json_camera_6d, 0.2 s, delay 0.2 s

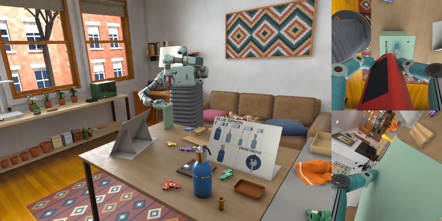R 0 -35 2043, 78 22 -59, -5 95 30, 7, tips 0 -23 145, 4 3 145, -5 4 142. L 28 -234 2011, 7 97 24, -12 25 -96, 40, tips 0 26 146, 26 -16 145, -24 -14 145. Base. Camera 705, -7 -96 -26
{"right": {"position": [0.000, -0.035, 2.043], "rotation": [-0.625, 0.204, -0.753, -0.048, 0.954, 0.298], "gripper": 0.007, "thumb": [0.000, -0.023, 0.145], "index": [0.004, 0.003, 0.145], "middle": [-0.005, 0.004, 0.142]}, "left": {"position": [0.028, -0.234, 2.011], "rotation": [0.991, -0.036, -0.132, -0.119, 0.252, -0.960], "gripper": 0.040, "thumb": [0.000, 0.026, 0.146], "index": [0.026, -0.016, 0.145], "middle": [-0.024, -0.014, 0.145]}, "base": [0.000, 0.000, 0.000]}

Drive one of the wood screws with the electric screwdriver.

{"right": {"position": [0.000, -0.028, 2.045], "rotation": [-0.627, 0.203, -0.752, -0.066, 0.948, 0.311], "gripper": 0.046, "thumb": [-0.001, 0.019, 0.115], "index": [-0.034, -0.024, 0.093], "middle": [0.028, -0.017, 0.100]}, "left": {"position": [0.028, -0.214, 2.016], "rotation": [0.991, -0.036, -0.131, -0.118, 0.252, -0.961], "gripper": 0.026, "thumb": [0.001, -0.004, 0.130], "index": [-0.025, 0.005, 0.099], "middle": [0.026, 0.006, 0.101]}, "base": [0.000, 0.000, 0.000]}
